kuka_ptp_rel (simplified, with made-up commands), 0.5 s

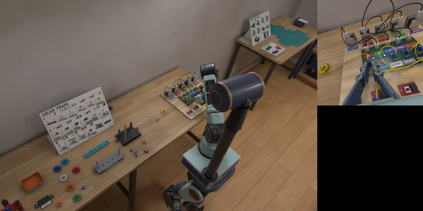R joints 30 56 -27 109 112 53 -144, 504 -351 47, 70 2 -72, 3 -100 0, 11. Torso joints 394. Base. Camera -335 851 1384, 49 -51 -71, -64 -76 9

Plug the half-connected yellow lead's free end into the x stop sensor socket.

PTP_REL {A1 0.02, A2 0.15, A3 -0.05, A4 -0.04, A5 0.15, A6 -0.13, A7 -0.10}
GRIP(21.6)
